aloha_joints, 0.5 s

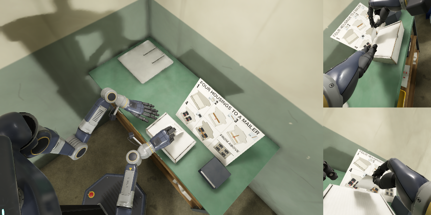R joints -48 7 6 81 -95 -47 105, 552 -1 989, 82 2 -57, 56 -20 80, 0, tips 15 41 124, 24 51 125, 6 55 125, -10 43 56, -22 41 51. L joints 20 15 -6 94 38 -84 -56, 487 188 928, 7 -8 -99, -68 73 -11, 29, tips 56 -104 74, 27 -143 97, 4 -153 102, -18 -145 98, -40 -123 85. Torso joints 685. Base. Camera 275 -213 1906, 32 33 -89, 75 -66 2
[0.355, 0.255, -0.113, 1.632, 0.670, -1.473, -0.982, 0.31, 0.056, -0.104, 0.074, 0.027, -0.143, 0.097, 0.004, -0.153, 0.102, -0.018, -0.145, 0.098, -0.040, -0.123, 0.085, -0.829, 0.120, 0.108, 1.411, -1.662, -0.829, 1.834, 0.00, 0.015, 0.041, 0.124, 0.024, 0.051, 0.125, 0.006, 0.055, 0.125, -0.010, 0.043, 0.056, -0.022, 0.041, 0.051, 0.685, 0.000, 0.000, 0.000]

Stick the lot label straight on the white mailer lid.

[0.355, 0.255, -0.113, 1.632, 0.670, -1.472, -0.982, 0.31, 0.056, -0.104, 0.074, 0.027, -0.143, 0.097, 0.004, -0.153, 0.102, -0.018, -0.145, 0.098, -0.040, -0.123, 0.085, -0.842, 0.087, 0.080, 1.328, -1.739, -0.888, 1.985, 0.00, 0.015, 0.047, 0.122, 0.023, 0.047, 0.124, 0.006, 0.053, 0.123, -0.010, 0.043, 0.057, -0.021, 0.041, 0.052, 0.685, 0.000, 0.000, 0.000]
